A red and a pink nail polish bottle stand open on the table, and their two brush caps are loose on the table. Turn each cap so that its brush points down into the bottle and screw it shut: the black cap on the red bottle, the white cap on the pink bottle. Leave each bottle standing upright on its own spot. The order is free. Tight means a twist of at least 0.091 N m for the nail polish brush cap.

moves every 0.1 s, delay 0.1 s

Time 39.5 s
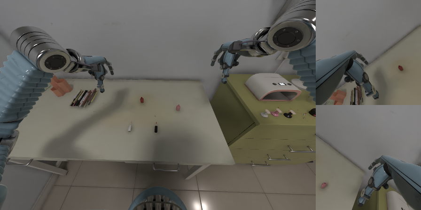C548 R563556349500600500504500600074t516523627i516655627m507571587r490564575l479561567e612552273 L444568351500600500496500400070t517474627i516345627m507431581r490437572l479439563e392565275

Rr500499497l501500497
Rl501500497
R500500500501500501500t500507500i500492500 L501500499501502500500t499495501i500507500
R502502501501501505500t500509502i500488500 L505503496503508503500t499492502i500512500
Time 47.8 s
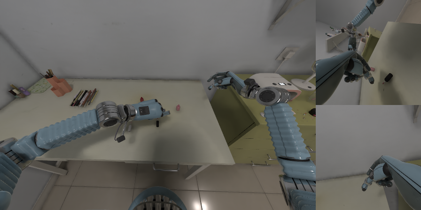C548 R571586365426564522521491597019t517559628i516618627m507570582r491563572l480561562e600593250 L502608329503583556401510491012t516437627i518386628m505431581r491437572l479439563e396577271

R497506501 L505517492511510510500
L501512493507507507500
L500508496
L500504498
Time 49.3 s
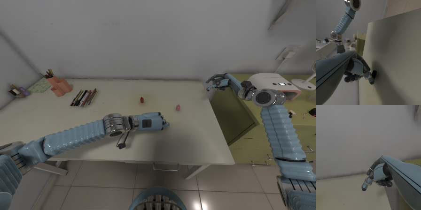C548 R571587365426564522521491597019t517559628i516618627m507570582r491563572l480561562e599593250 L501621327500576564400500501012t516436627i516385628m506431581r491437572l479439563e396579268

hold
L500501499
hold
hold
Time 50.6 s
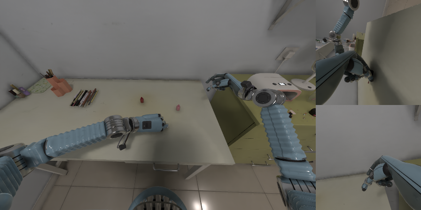C548 R571587365426564522521491597019t517559628i516618627m507570582r491563572l480561562e599593250 L501623327500576564400500501000t517425627i516393628m506432581r491437572l479439563e396580268

Lt499501500i500501500
Lt499494499i501504499m501498499r500500499l501500499
Lt499492498i501507498m501500497r500501496l501500496
L500499500t499493498i501506499m501501496
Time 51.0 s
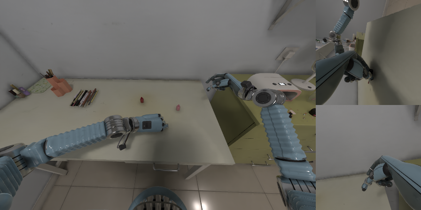C548 R571587365426564522521491597019t517559628i516618627m507570582r491563572l480561562e599593250 L501622327500576565400500501000t518423627i517394627m506431581r491437571l479439562e396580268

L500495501m501501496r500500496l501500496
L499489503499499499500m501501496r500500496l501500496
L499483505495495495500m501501496r499500496
L499478507491491491500r499500496l500500497
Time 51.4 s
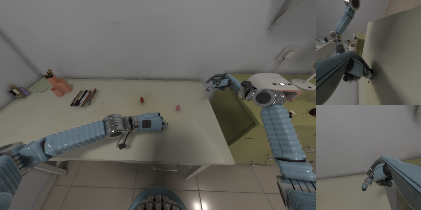C548 R571587365426564522521491597019t517559628i516618627m507570582r491563572l480561562e599593250 L501619328500577563400501499000t518422626i517395627m507431580r491438565l480439557e396578269

L498476508489489489500m501501496r499500496l500500497
L497475509489489489500
L496475511489489489500r500499497l500499497
L494476513489489489500
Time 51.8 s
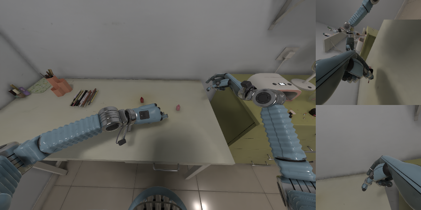C548 R571587365426564522521491597019t517559628i516618627m507570582r491563572l480561562e599593250 L500609331504587550403515482000t518422626i517395627m507431580r491438561l479439554e395578268

L493478514489489489500
L492478514489488489500r499498498l500499498
L492479515489488490500
R498500500 L491480516490489490500
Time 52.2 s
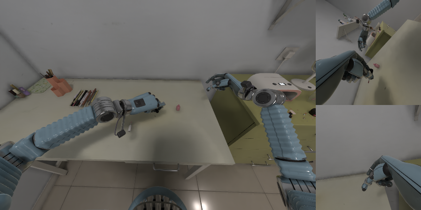C548 R571587365426564522521491597019t517559628i516618627m507570582r491563572l480561562e599593250 L497600336512593535411526462000t518422626i517395627m507431580r490437559l478437551e395578268

R491500501 L490481518490489489500r500499499
R482500501 L488483518489489489500
R472501503 L488484519489489489500
R464502504 L487485519489488489500
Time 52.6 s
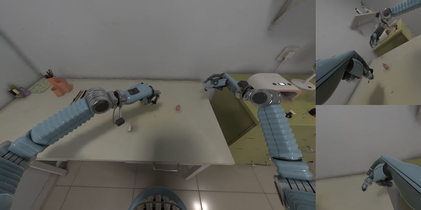C548 R565587366426564522521491597019t517559628i516618627m507570582r491563572l480561562e596595251 L493592344522595522424531443000t518422626i517395627m507431580r490436558l478437551e396578269

R456505505 L487487520489488489500
R451507506 L486489520490489490500
R450509506 L485490521490489490500
R451511504 L485491521489488489500
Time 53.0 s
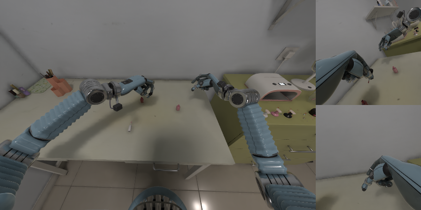C548 R546590369426564522521491597019t517559628i516618627m507570582r491563572l480561562e585601257 L488586352535593511440531426000t518422626i517395627m507431580r490436558l478437551e397579271

R451513502 L485493522489488489500
R451514501 L485496522490488490500t498495498i501507498e508506504
R451515500 L484499522490489490500e508507504
R451516499 L484501521489489489500
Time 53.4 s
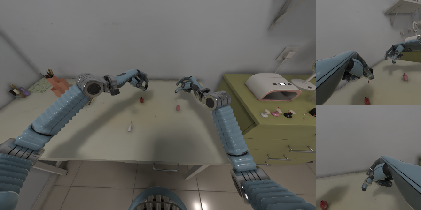C548 R524596370426564522521491597019t517559628i516618627m507570582r491563572l480561562e570607259 L482584361548587503459525412000t518422626i517395627m507431580r490436558l478437551e400581273

R452518499 L484504521489488489500t498496498i501505499
R453519498e477504501 L485508519489488490500t498495498i501506499
R455521496e491499504 L487512516489488490500
R458522496e495498506 L490515513490488490500t498494498i501507499
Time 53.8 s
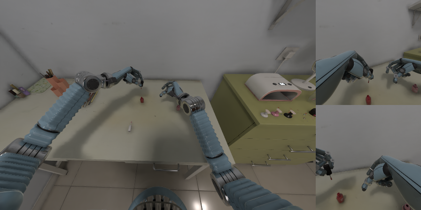C548 R503604369426564522521491597019t517559628i516618627m507570582r491563572l480561562e559609260 L476586370562578497478514403000t518422626i517395627m507431580r490436558l478437551e403583274

R465521496e496498507 L493516508490488489500t498495498i500506499
R474519497e498497507 L495514504490489490500i500505499
R484515499e500497505 L498509501494493494500
R491510500e500498504 L500504500t498496499
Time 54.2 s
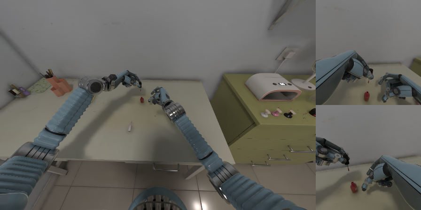C548 R489613368426564522521491597019t517559628i516618627m507570582r491563572l480561562e558608262 L474592373574567497496501400000t518422626i517395627m507431580r490436558l478437551e407588272

R496505500e500499502
Re500500501
R500500499 L501500499
hold
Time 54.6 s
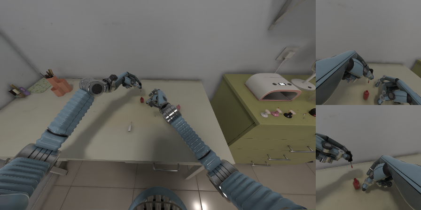C548 R488615368426564522521491597019t517559628i516618627m507570582r491563572l480561562e558608262 L474592373574567498497501400000t518422627i517395627m507430580r490436558l478437551e407588272

R500500499499500500500
hold
R500499500
hold
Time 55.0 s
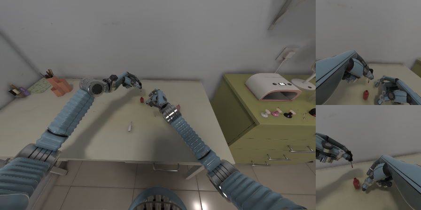C548 R488615368426564522521492597019t517559628i516618627m507570582r491563572l480561562e558608263 L474592373574567498496501400000t518422627i517395627m507430580r490436558l478437551e407588272

hold
hold
R492504502e497498504 L500505499
R483508504e494496509 L500510499
R479510505e492495512 L500514500
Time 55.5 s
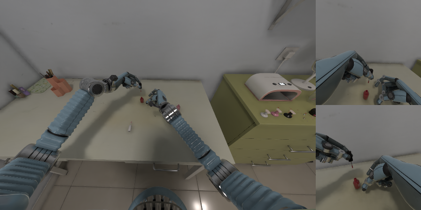C548 R485616369426564522521492597019t517559628i516618627m507570582r491563572l480561562e557607265 L474594373574567498496500400000t518422627i517395627m507430580r490436558l478437551e407589271

R481509505e491495511 L500514500
R485507504e491497507 L500511499
R489505502 L500506499
hold
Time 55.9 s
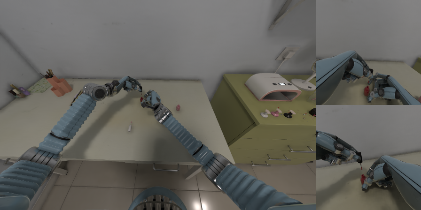C548 R478620371426564522521492597019t517559628i516618627m507570582r491563572l480561562e553605268 L474599373574567498496501400000t518422627i517395627m507430580r490436558l478437551e408591270

R499500500
hold
hold
Rt499505499i500495500 L500500500
hold
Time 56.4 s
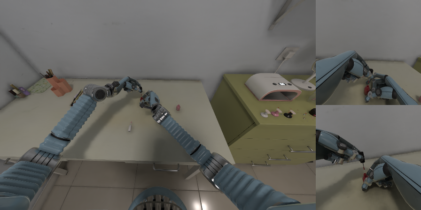C548 R477620371426564522521492597018t517559627i516617627m507570582r491563572l480561562e552605268 L474600373574567498496501400000t518422627i517395627m507430580r490436558l478437551e408591270

Rt499505499i500495500
Rt499505499i500495500
Rt499505499i500495500
Rt499505501i500495500
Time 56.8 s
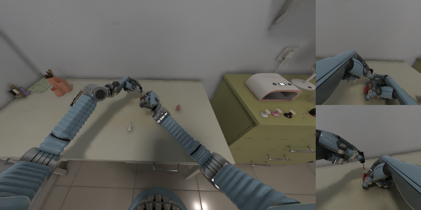C548 R477620371426564522521492597008t517566627i516611627m507570582r491563572l480561562e552605268 L474600373574567498496501400000t518422627i517395627m507430580r490436558l478437551e408591270

Rt499505501i500495500
Rt499505499i500495500
Rt499504500i500499500
Rt499507498i501492498m500499497r500500498l500500499
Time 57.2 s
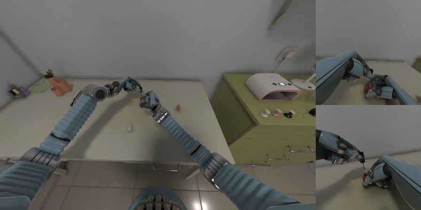C548 R477620371426564522521492597003t517569627i516608628m507569582r491563572l480561562e552605268 L474600373574567498496501400000t518422627i517395627m507430580r490436558l478437551e408591270

Rt500514497i503484496m500499496r500499496l501500497
Rt500518495i504477493l501500496
Ri503479494m501499496r500500496l501500496
Ri503478494m501499496r500500496l501500497 Lt497495498m501501496
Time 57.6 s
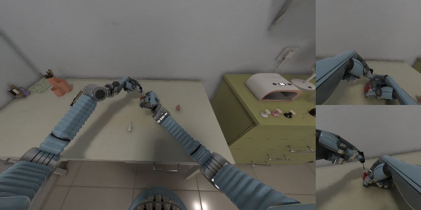C548 R477620371426564522521492597000t518573628i517607627m506568581r491562568l480561558e552605268 L474600373574567498496501400000t518422627i517395627m507430580r490436558l478437551e408591270

R500500500m501499496r499500496l501500497
R500501500m501499496r499500496l500500497
Rm501499496r499500496l500500497
hold
